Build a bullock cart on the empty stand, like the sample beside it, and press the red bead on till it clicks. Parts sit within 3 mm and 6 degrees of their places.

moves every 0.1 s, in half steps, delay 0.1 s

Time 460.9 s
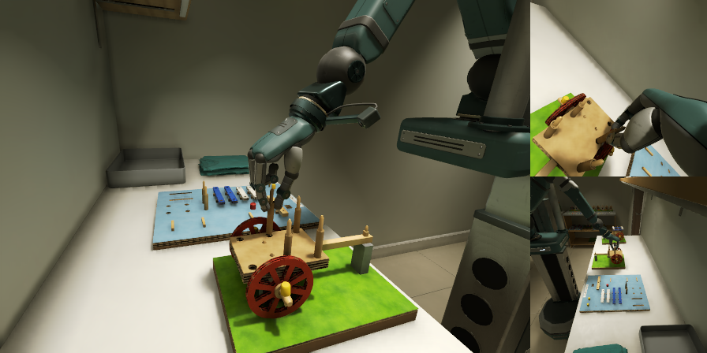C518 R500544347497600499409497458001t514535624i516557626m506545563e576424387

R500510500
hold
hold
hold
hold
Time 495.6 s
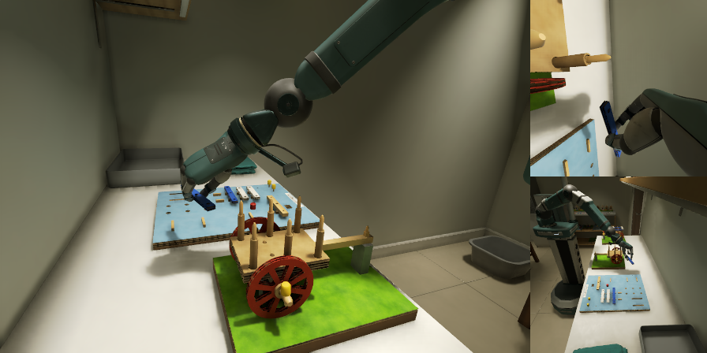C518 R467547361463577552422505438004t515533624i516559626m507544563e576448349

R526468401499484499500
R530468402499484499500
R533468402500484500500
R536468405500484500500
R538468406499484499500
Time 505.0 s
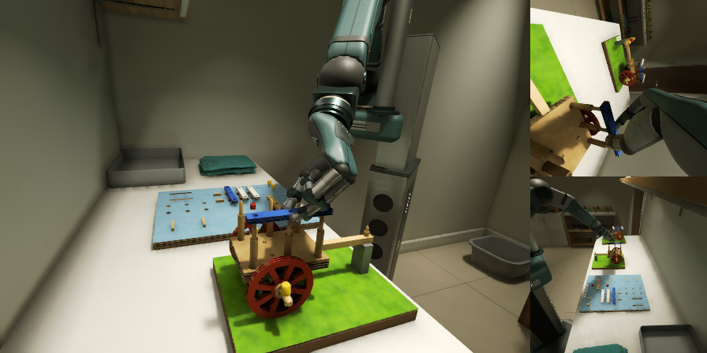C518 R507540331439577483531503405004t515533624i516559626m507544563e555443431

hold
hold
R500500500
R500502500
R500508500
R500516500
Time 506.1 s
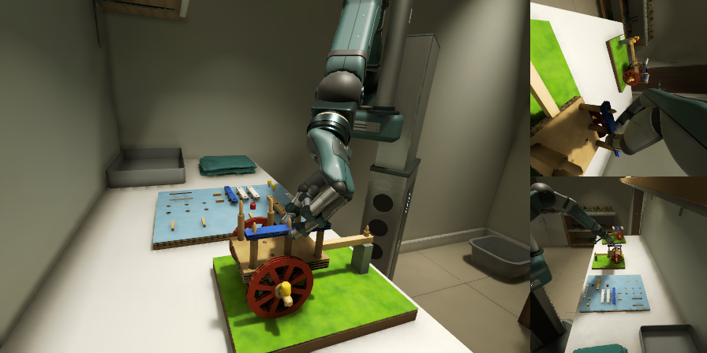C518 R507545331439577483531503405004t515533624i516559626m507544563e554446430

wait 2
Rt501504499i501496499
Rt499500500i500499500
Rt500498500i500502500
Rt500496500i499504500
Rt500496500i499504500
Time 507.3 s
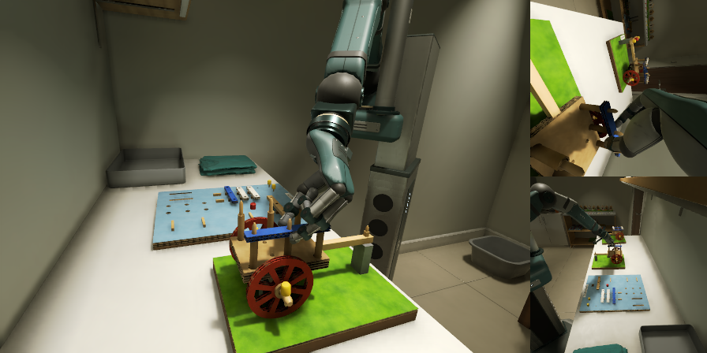C518 R507545331439577483531503405012t515528625i515566626m507544566e554446430

R501496501
R500486500i500499500m500500502
R496472501m500500502
R490456501500502500500m500500502
R471456507500504500500m500500502
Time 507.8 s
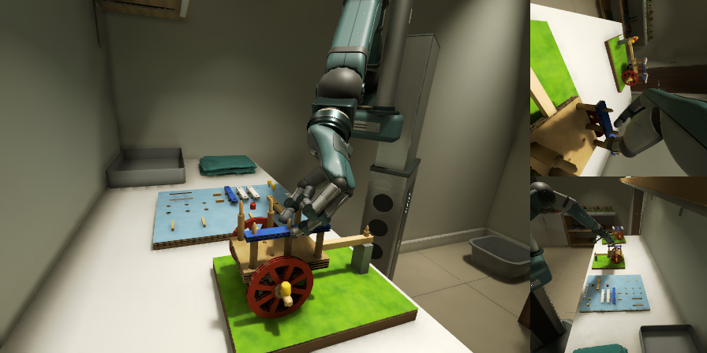C518 R507543331439577483531503405011t515528625i515565625m506543571e554445431

R443466512500508503500m500500502
R421486515500510503500
R413506517500512503500
R423518519501510501500
R435522518501508501500
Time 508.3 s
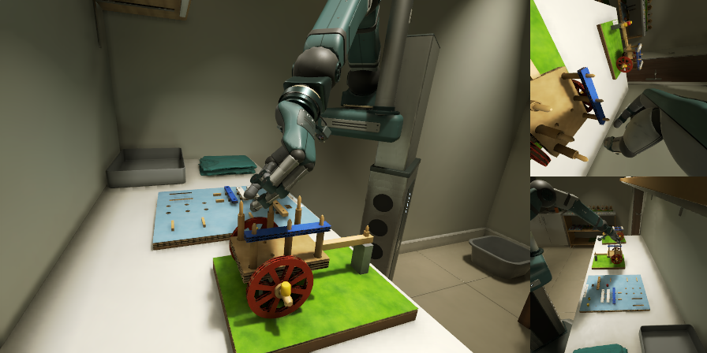C518 R490537334437576488524504403011t515528625i515565625m506543574e547446433

R454520515499506501500
R471518510499504501500
R486512505
R494506503
hold
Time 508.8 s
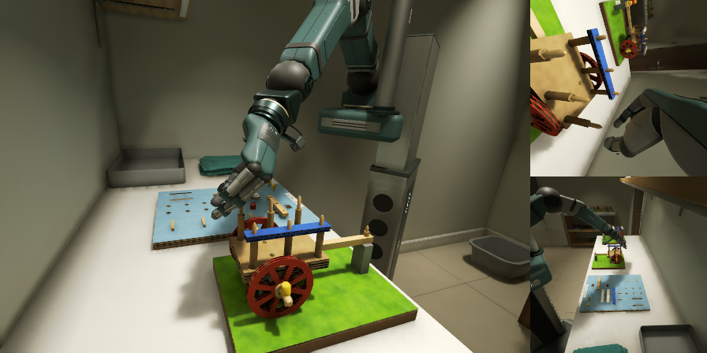C518 R481541337436576490520504402011t515528625i515565625m506543574e544450433

hold
hold
B499500499
B494500495
B488500489
B481500482
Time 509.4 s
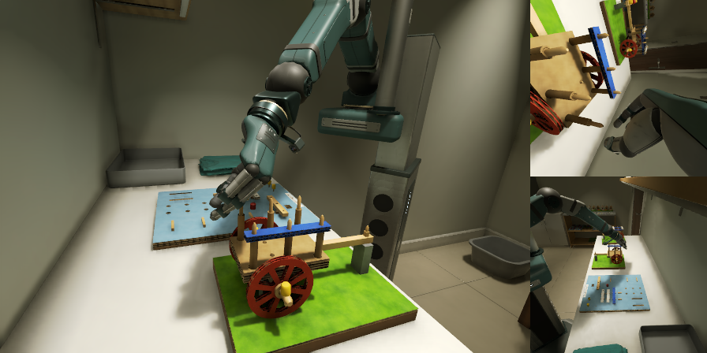C518 R480542337436576490519504402011t515528625i515565625m506543574e544450433

B475501476
R499500501 B469501470
B463501466
R500500500500500500500 B457501462
B451502455
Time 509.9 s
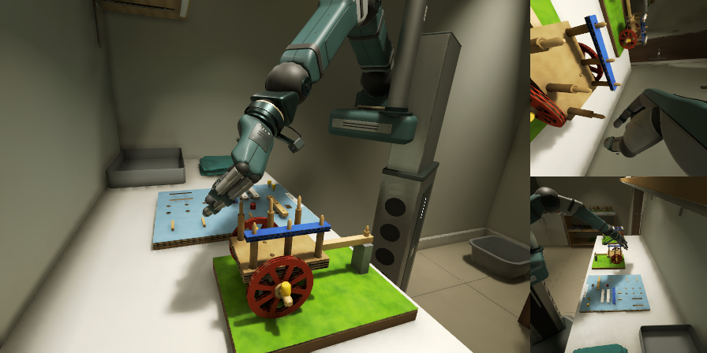C518 R478542340435576497510504401011t515528625i515565625m506543574e550450429

B447502450
B443503446
B439503443
B434504440
R500500500 B431504438
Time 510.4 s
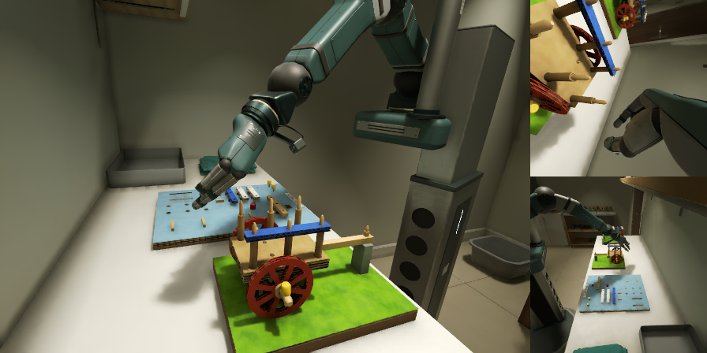C518 R473542346435576509491504400011t515528625i515565625m506543574e561450420

B429504435
B428505433
B426505431
B425505431
R501500499 B424505432
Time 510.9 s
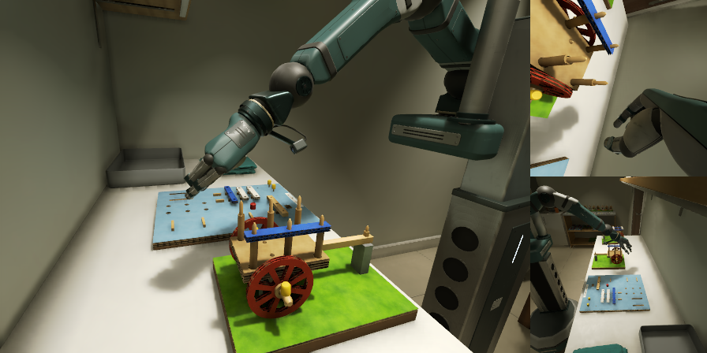C518 R469542354440576524467504406011t515528625i515565625m506543574e572450405

B424505431
B425505432
B427505433
B429505434
B431505437
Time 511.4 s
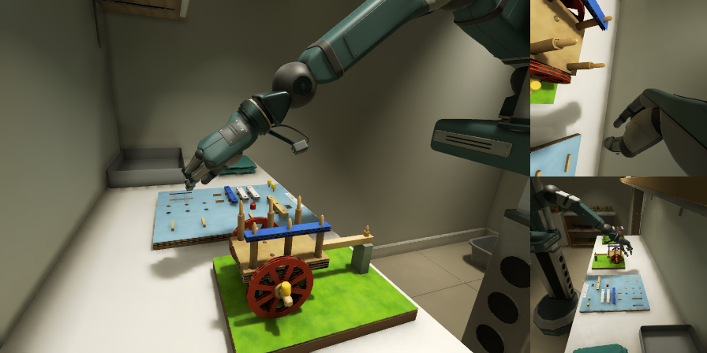C518 R468542363448576539444504417011t515528625i515565625m506543574e580450386

B434504441
B437504444
B442504447
B446504450
B451503457
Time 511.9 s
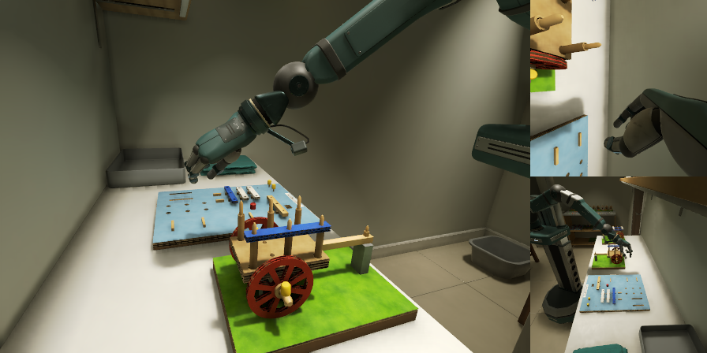C518 R468542372458576550427504431011t515528625i515565625m506543574e583450370

R500500500 B456502462
B462502468
B467502472
R500500500 B473501478
B480501486
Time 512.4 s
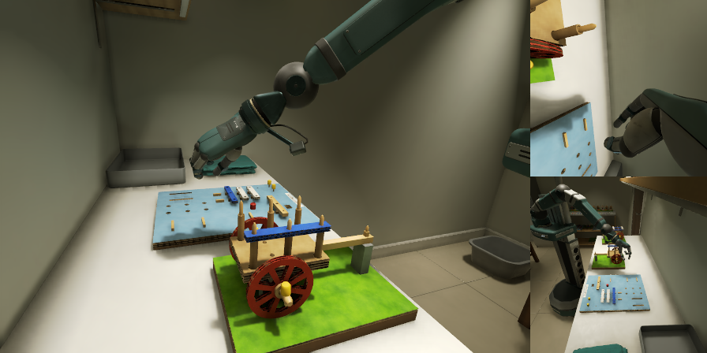C518 R469542378465576555418504443011t515528625i515565625m506543574e583450358

R500498497 B487501491
B493501495
hold
hold
hold
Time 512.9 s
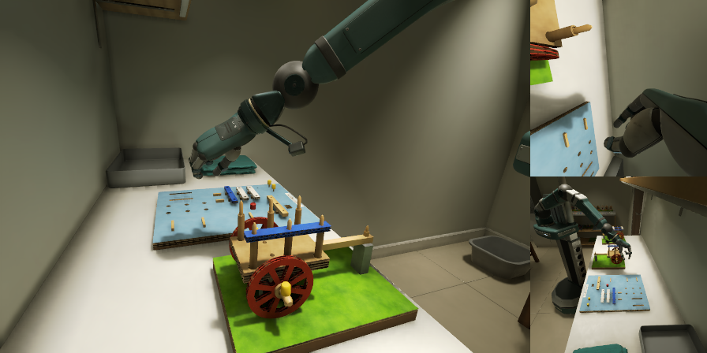C518 R469542376467576556416504445011t515528625i515565625m506543574e582450354

hold
R500504508500502500500 B500500500
R499508523
R498516540500506500500
R497520557501508501500
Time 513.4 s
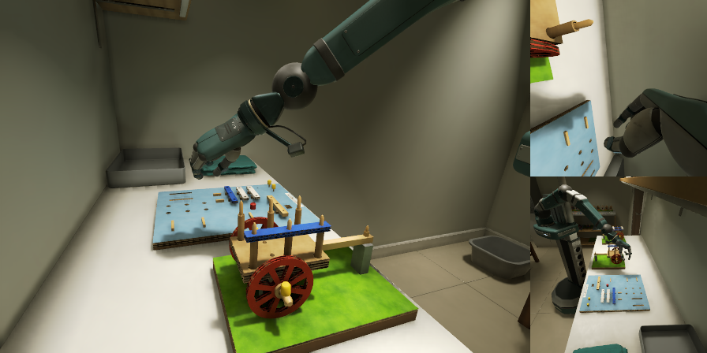C518 R469542379468576556416504446011t515528625i515565625m506543574e581451355

R499528576501510501500
R501534591503512500500
R503538598503512500500
R504536599503512500500
R508536598503512500500
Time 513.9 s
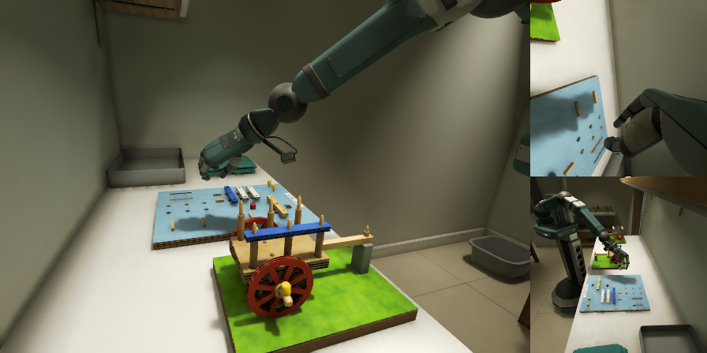C518 R469550399473575560411505454011t515528625i515565625m506543574e580460364

R511536598503512500500
R514538598501512501500
R517536596501512501500
R516536580503510500500
R513532561503508500500
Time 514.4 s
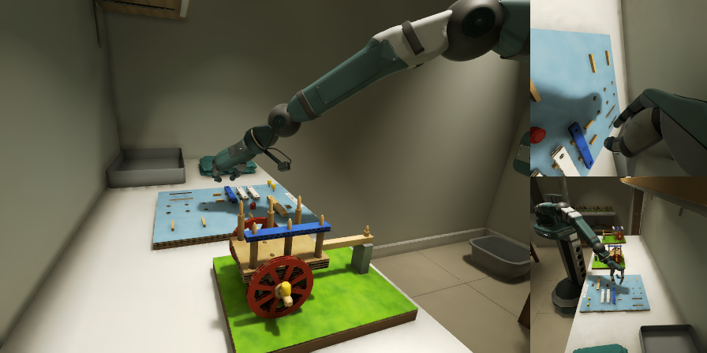C518 R472561426480574564406505465011t515528625i515565625m506543574e580477376

R508528539
R506524519501502501500
R503518506
R500508500
R500504500
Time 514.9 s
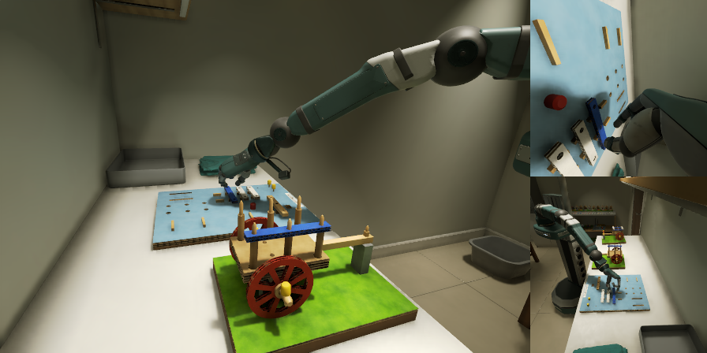C518 R474567434482573566405505468011t515528625i515565625m506543574e581484378

hold
hold
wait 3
R500498497
hold
hold
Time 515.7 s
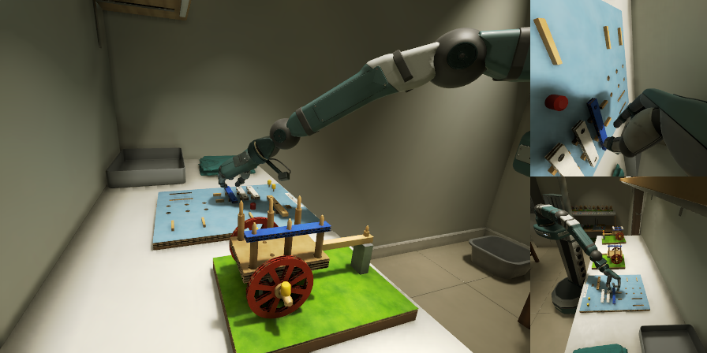C518 R474567433482573566405505468011t515528625i515565625m506543574e581484378

hold
R499512501
R499522501
R499526501
R500524500
R501518499
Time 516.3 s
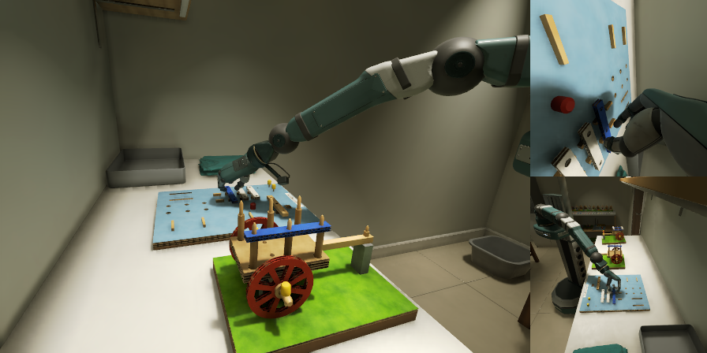C518 R473572434482573565405505468011t515528625i515565625m506543574e581490378

R501514499
R499508499
R500506500
hold
hold
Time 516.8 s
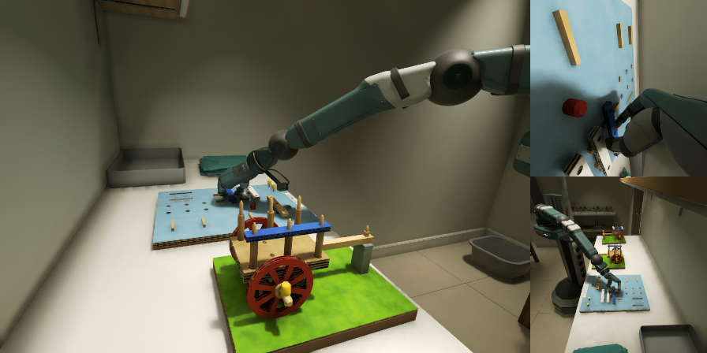C518 R473575433482573565405505468011t515528625i515565625m506543574e581492378

hold
Rt500506500i500495500
hold
Rt500506500i500495500
Rt500501500i500498500
Rt501504499i501495499
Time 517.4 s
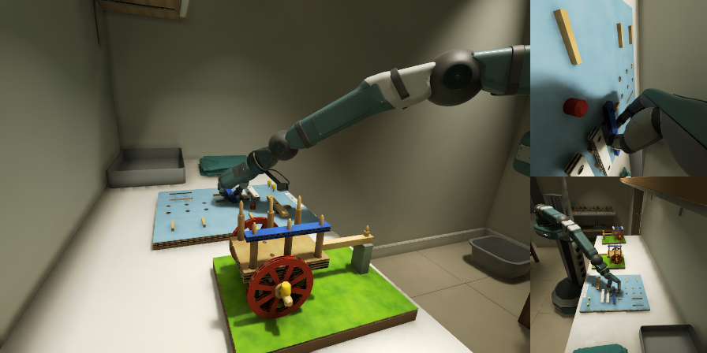C518 R473575433482573566405505468005t515533625i515562626m506543574e581492378

Rt501508497i501492497m500500497
R500498500
R500494500t501509497i501491497m500500497
R499486499i501492498m500500497
R500478497m500500497
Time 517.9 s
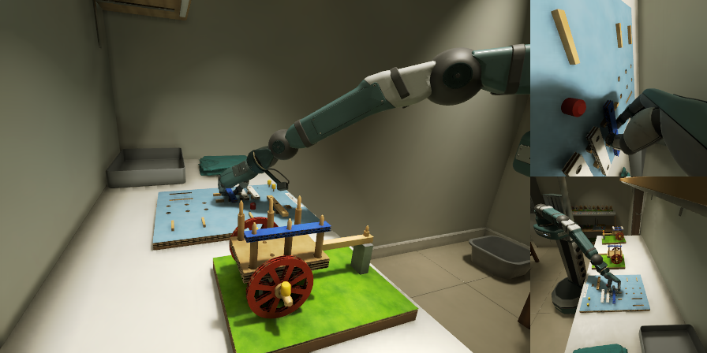C518 R473574433482573566405505468003t515534624i516560625m506543571e581492378

R499470484500498500500m500500497
R497462464500496500500
R496458439500492500500m500500497
R495456415500488500500
R496456401500486500500
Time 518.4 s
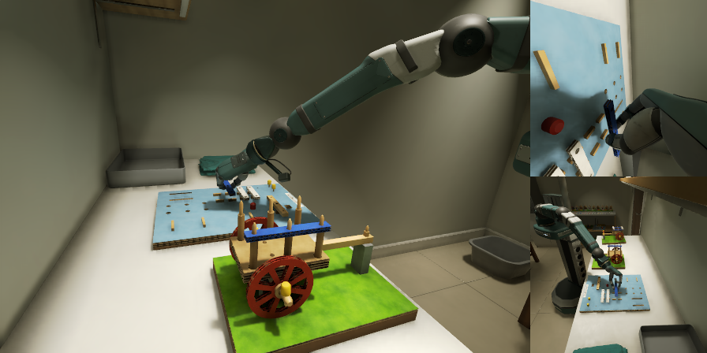C518 R472564421478573564407505462003t515534624i515560626m506544566e579475373

R498456397499486499500i501491497m500501497
R501456397499486499500
R503456397500486500500
R506454397500486500500
R509454397499486499500
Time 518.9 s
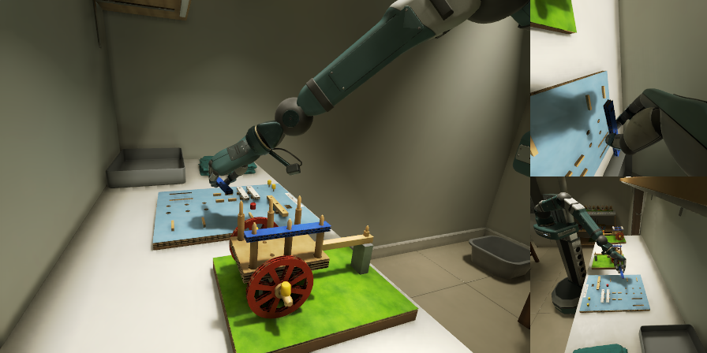C518 R472552394469573561413505451004t515534624i516560625m507545563e580457362

R512454397499486499500
R515456397500486500500
R517456397500486500500
R522454399500484500500
R523458409499486499500
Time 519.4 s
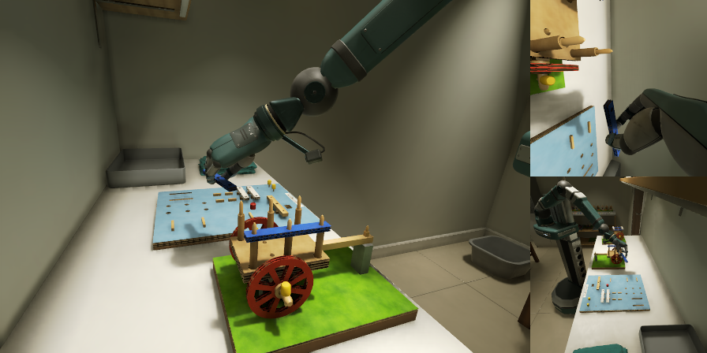C518 R476542370462573557420505441004t515534624i516560625m507545563e584445352

R519464426499490499500
R515474445499492499500
R510484464500494500500
R505492479
R503496492
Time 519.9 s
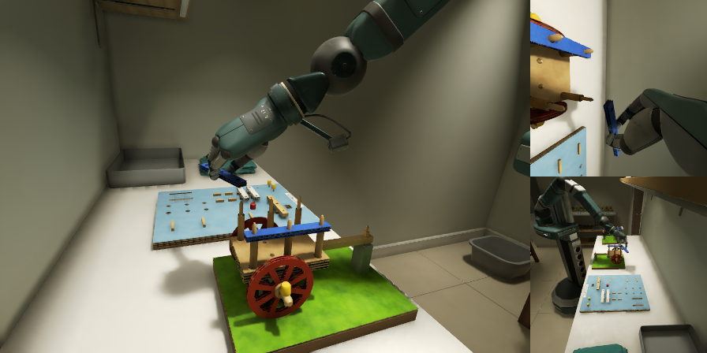C518 R480534354458573553425505434004t515534624i516560625m507545563e589436345

hold
R500500500
hold
B501500501
B505500505
B511500510
